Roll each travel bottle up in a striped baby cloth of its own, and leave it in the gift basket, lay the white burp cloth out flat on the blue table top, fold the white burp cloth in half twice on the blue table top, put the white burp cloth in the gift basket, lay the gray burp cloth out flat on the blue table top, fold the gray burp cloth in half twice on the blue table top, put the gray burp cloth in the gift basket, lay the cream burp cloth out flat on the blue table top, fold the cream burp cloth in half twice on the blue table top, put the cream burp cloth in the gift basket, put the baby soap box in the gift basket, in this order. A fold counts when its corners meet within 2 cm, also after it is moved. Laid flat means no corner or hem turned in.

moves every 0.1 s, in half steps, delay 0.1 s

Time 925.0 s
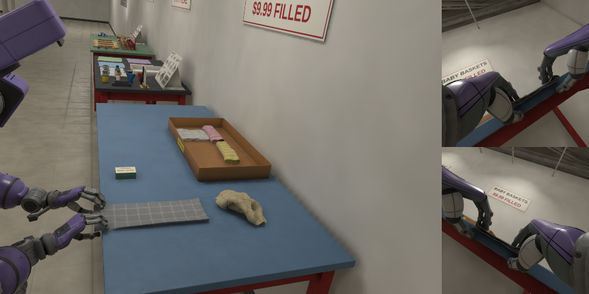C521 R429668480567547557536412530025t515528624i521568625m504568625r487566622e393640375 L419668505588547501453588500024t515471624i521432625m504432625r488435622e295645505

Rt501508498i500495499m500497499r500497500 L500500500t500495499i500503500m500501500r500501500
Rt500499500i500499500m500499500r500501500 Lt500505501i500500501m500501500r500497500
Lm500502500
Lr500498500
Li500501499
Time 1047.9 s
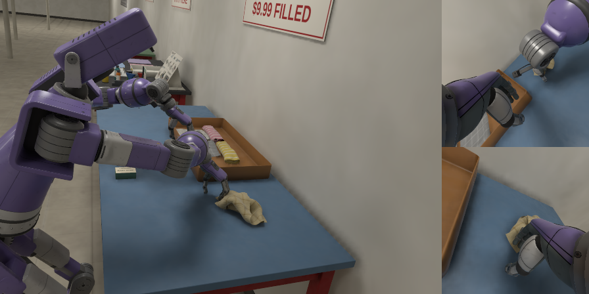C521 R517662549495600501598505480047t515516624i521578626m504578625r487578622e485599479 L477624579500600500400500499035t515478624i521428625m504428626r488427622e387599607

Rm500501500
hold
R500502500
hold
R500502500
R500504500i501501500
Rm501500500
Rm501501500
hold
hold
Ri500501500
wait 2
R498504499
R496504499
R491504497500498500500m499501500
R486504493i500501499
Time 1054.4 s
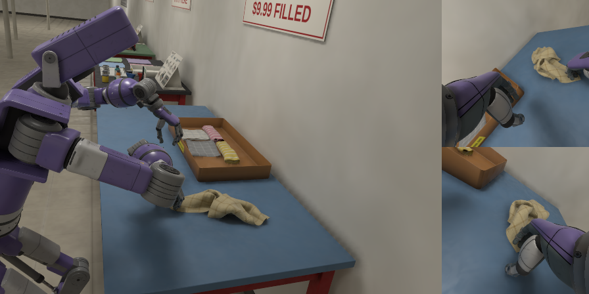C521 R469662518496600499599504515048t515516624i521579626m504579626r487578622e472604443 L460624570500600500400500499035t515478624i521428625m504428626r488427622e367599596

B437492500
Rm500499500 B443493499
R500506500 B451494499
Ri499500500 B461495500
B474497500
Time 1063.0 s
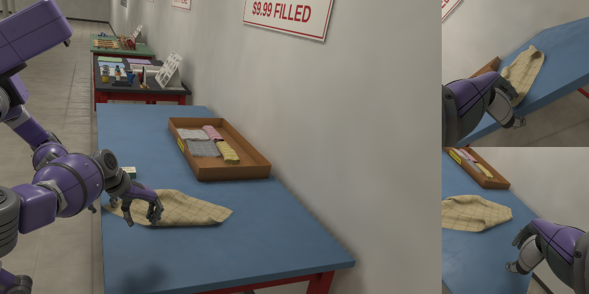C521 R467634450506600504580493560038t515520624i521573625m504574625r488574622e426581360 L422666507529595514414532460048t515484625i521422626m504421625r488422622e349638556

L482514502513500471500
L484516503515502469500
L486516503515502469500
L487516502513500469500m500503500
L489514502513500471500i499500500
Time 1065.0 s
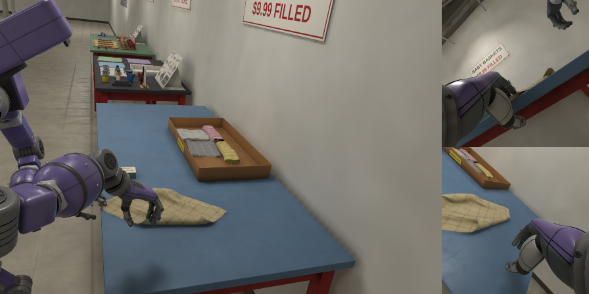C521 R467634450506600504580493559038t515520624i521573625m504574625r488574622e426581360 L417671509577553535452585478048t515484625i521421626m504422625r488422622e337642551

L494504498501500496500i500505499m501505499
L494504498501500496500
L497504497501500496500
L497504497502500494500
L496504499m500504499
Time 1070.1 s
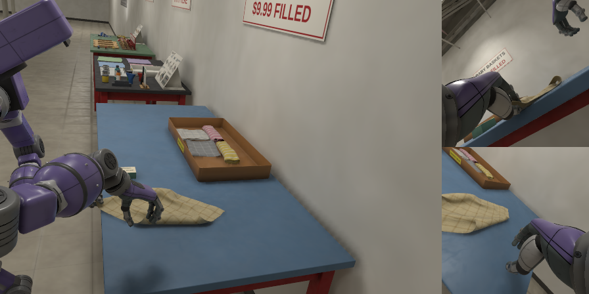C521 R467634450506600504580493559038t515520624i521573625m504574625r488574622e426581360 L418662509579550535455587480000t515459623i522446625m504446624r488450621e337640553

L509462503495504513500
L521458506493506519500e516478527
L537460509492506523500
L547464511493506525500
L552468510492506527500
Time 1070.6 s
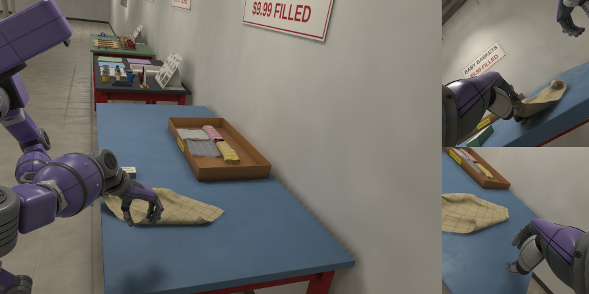C521 R467634450506600504580493559038t515520624i521573625m504574625r488574622e426581360 L425653511571565528440576477000t515459623i522446625m504446624r488450621e341635559

L552468510494506530500
L552468510496508528500e553474519
L552462510496508528500
L548456509498508529500
L545454506498510529500
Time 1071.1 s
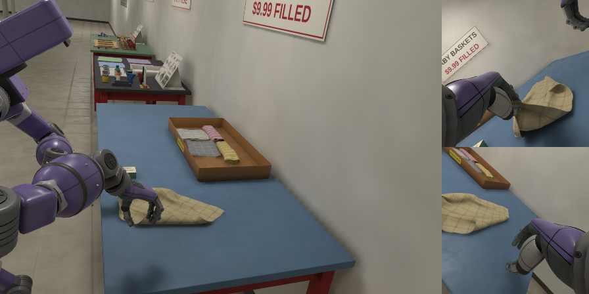C521 R467634450506600504580493559038t515520624i521573625m504574625r488574622e426581360 L438644513553582522421557479000t515459623i522446625m504446624r488450621e355629563

L543452505501512528500
L542452507503512527500
L540452506503514527500e560452509
L538450505503514527500e559448509
L537452503504514525500e554450503
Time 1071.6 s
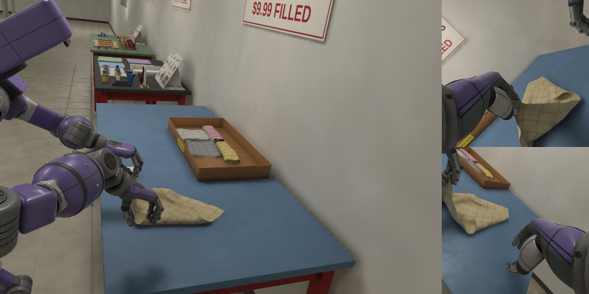C521 R467634450506600504580493559038t515520624i521573625m504574625r488574622e426581360 L449630515533593518407534491000t515459623i522446625m504446625r488450621e371618566

L533454502507514522500e549456499
L529460502506514519500
L521468501505512515500
L515476501503508510500
L508486501502504505500
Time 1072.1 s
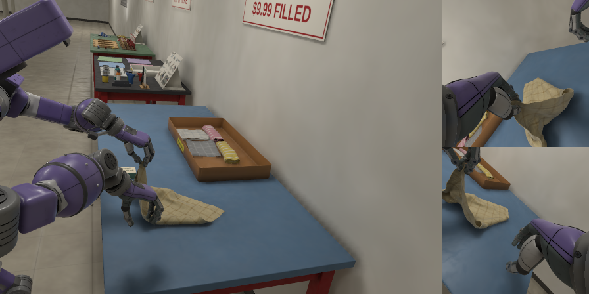C521 R467634450506600504580493559038t515520624i521573625m504574625r488574622e426581360 L454622515522596520402522502000t515458623i522446625m504446625r488450621e381609565

hold
hold
hold
hold
R500496500 L500496500
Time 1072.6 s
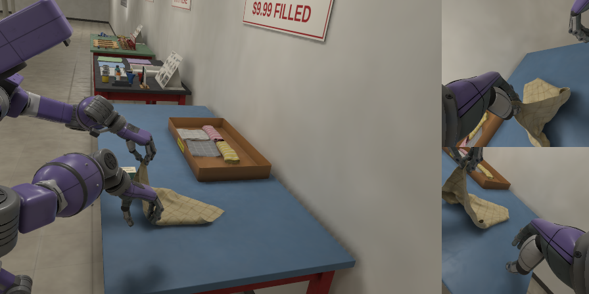C521 R467634450506600504580493559038t515520624i521573625m504574625r488574622e426581360 L455621515521596520402521503000t515458623i522446625m504446625r488450621e381608565

R500484500e496502499 L500482500e500502489
R500468500501500498500e494498500 L500466500e499498480
R500454500e491488501 L500452500e496486477
R500444500e493480502 L500444500501500498500e497476478
R500444500e492476504 L500442500e497470480
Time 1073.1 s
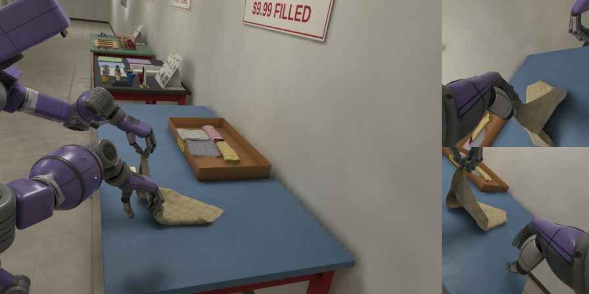C521 R468622451507600505580492559038t515520624i521573625m504574625r488574622e425579360 L455610515522595520403522503000t515458623i522446625m504446625r488450621e381605560

R500448500501500498500e492472504 L500446500e494466483
R502452501e490468503 L500452500e490462486
R500456500e490468503 L500458500e488462487
R500460500e490470505 L500460500501500498500e486462486
R500458500e488470504 L500458500e485462484
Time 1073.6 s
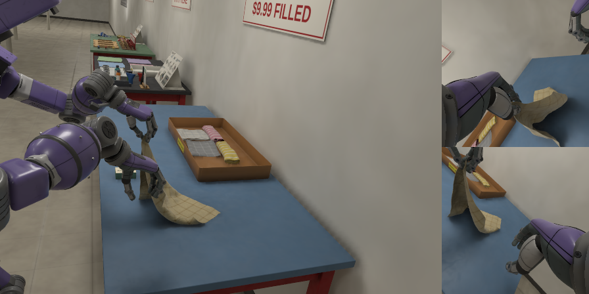C521 R468611451507600505580491559038t515520624i521573625m504574625r488574622e423571361 L455598516523595521403522503000t515458623i522446625m504446625r488450621e379596556

R500458500e487470506 L499458497e483462481
R498462499e485474507 L498462499e482462481
R498470499e482480508 L500470500499500502500e478466477
R498486499499500502500e481486510 L500486500499500504500e473472475
R500504500499500504500e488504510 L500504500e480494478
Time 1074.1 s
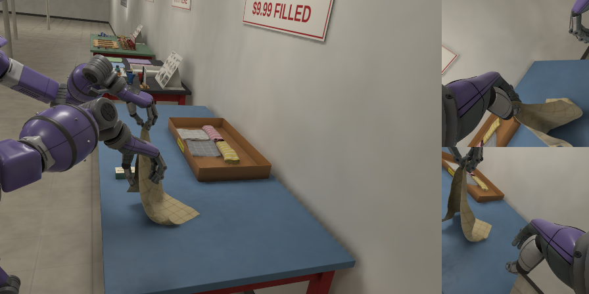C521 R467602450507600505580492559038t515520624i521573625m504574625r488574622e418565363 L455590515522595520402522503000t515458623i522446625m504446625r488450621e373587551

R500508500e495510507 L500508500499500502500e491506488
L500510500
hold
hold
hold
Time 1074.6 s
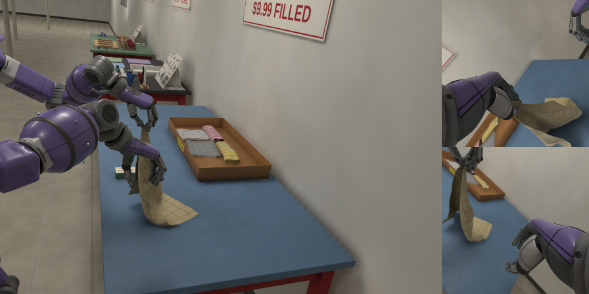C521 R467604450506600504580493559038t515520624i521573625m504574625r488574622e418566364 L455591515521596520402521503000t515458623i522446625m504446625r488450621e372588550

hold
hold
hold
hold
hold
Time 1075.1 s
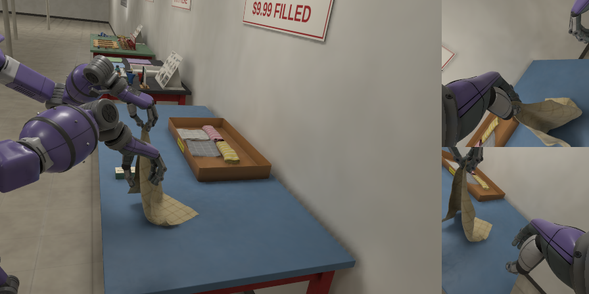C521 R467603450506600504580493559038t515520624i521573625m504574625r488574622e418566364 L455591515521596520402521503000t515458623i522446625m504446625r488450621e372587550

hold
hold
hold
hold
hold
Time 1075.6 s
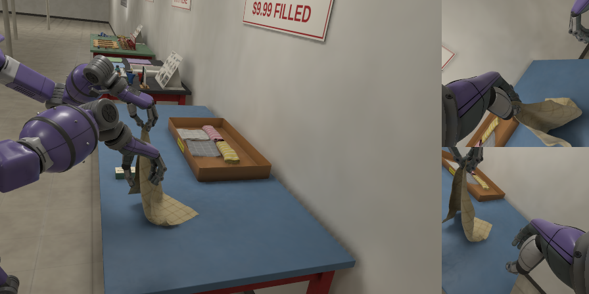C521 R467603450506600504580493559038t515520624i521573625m504574625r488574622e418566364 L455591515521596520402521503000t515458623i522446625m504446625r488450621e372587550

hold
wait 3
R501502496m500499500 L500492500502502501500
R501504492501500503500 L501484498506504502500
R500506487503500503500 L501474496508506503500
R502508484505500504500r499499500 L501468496509508503500
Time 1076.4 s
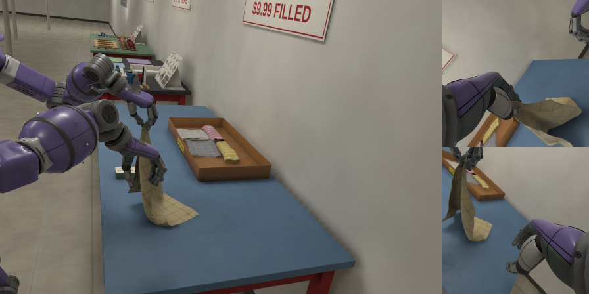C521 R467604449505600505580493559038t515520624i521573625m504573625r488574622e417566362 L455588515520595523402519506000t515458623i522446625m504446625r488450621e374585550

R504512478507500505500t500505500i500497500m500499500 L501460496513510505500
R503512475509500505500t500501500i500499500 L503454497516512504500
R502514477510500508500t500505500i500497500m500499500 L504450495514514503500
R501514479510500508500t500499500i500501500 L502452494514516503500
R501514479510500508500 L501450496515518501500
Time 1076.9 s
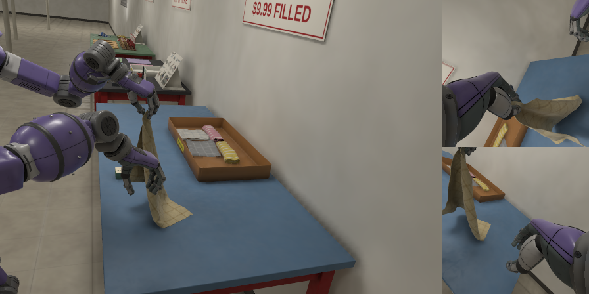C521 R468607444499599512580493559032t515524624i521570625m504572625r487573622e412564357 L455577514520593531403515518000t515458623i522446625m504446625r488450621e381577550

R501514479512500509500i500501500r500499500 L501452496515520501500
R501514479512500509500 L503450497513520498500
R501514481512500509500t500501500 L503452497513522498500
R500512483512502509500t500501500 L503456497513522498500
R501512485512502509500 L503458499513522500500
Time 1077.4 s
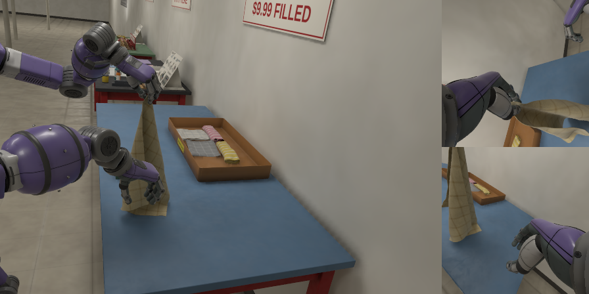C521 R468611439492597522581493558034t515522624i521572625m504572625r487572622e408562353 L456565514527588538408512537000t514458623i522446625m504446625r488450621e384568551

R500510487512502507500 L503462499511522500500
R500510489511502506500 L501470498509518499500
R501506492507502505500i500499500 L501478498507514498500
R499504496505502504500 L502484501505510498500
R499502497 L502492501
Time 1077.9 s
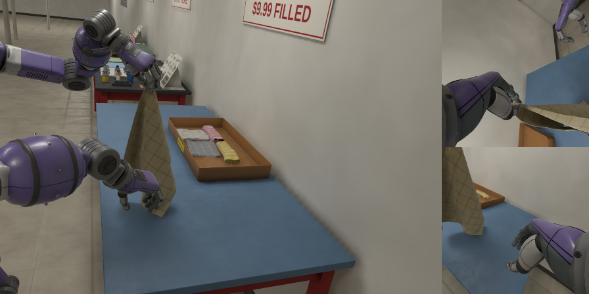C521 R468613437487594531582493556033t515523624i521571625m504572625r487572622e406562351 L457556513534585541415509553000t514458623i522446625m504446625r488450621e385563552

hold
hold
hold
hold
hold
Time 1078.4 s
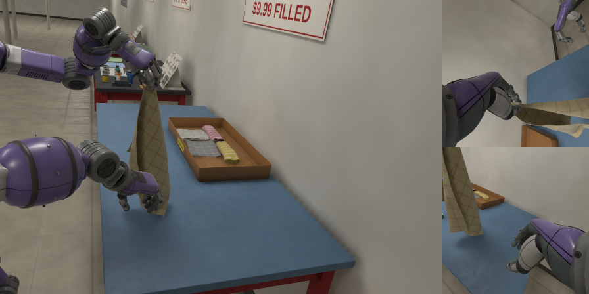C521 R468613437486594532583493556033t515523624i521571625m504572625r487572622e406562351 L457556514535584541416509554000t514458623i522446625m504446625r488450621e385563552

hold
hold
hold
hold
hold
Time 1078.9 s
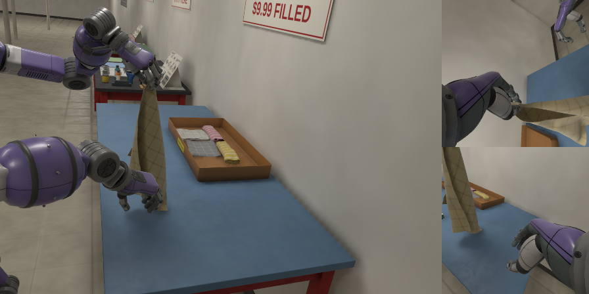C521 R468613437486594532583493556033t515523624i521571625m504572625r487572622e406562351 L457556513535584541416509554000t514458623i522446625m504446625r488450621e385563552

hold
hold
hold
hold
hold
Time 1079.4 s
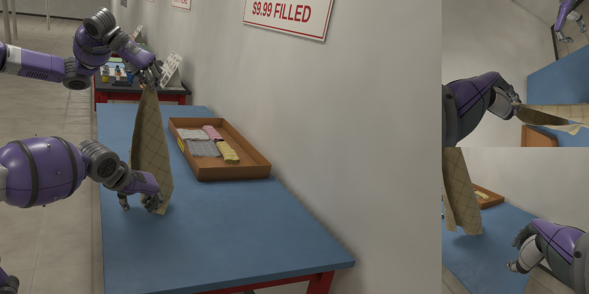C521 R468613437486594532583493556033t515523624i521571625m504572625r487572622e406562351 L457556513535584541416509554000t514458623i522446625m504446625r488450621e385563552

hold
hold
hold
hold
hold
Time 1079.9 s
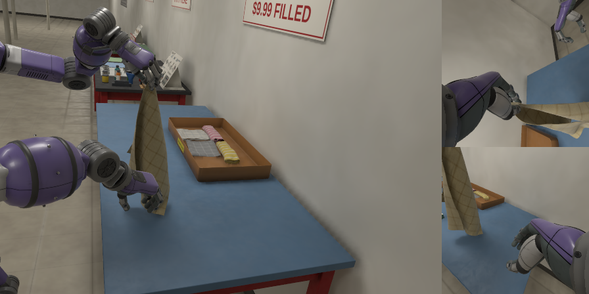C521 R468613437486594532583493556033t515523624i521571625m504572625r487572622e406562351 L457556513535584541416509554000t514458623i522446625m504446625r488450621e385563552

hold
hold
hold
hold
hold
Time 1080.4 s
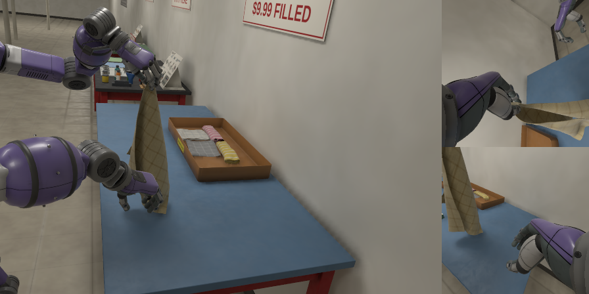C521 R468613437486594532583493556033t515523624i521571625m504572625r487572622e406562351 L457556513535584541416509554000t514458623i522446625m504446625r488450621e385563552

hold
hold
hold
hold
hold
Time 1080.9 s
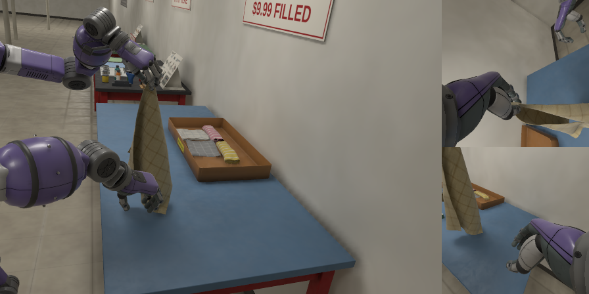C521 R468613437486594532583493556033t515523624i521571625m504572625r487572622e406562351 L457556513535584541416509554000t514458623i522446625m504446625r488450621e385563552

hold
hold
hold
hold
hold
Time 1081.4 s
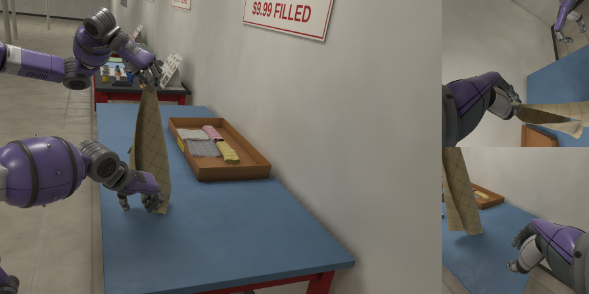C521 R468613437486594532583493556033t515523624i521571625m504572625r487572622e406562351 L457556513535584541416509554000t514458623i522446625m504446625r488450621e385563552

hold
hold
hold
hold
hold
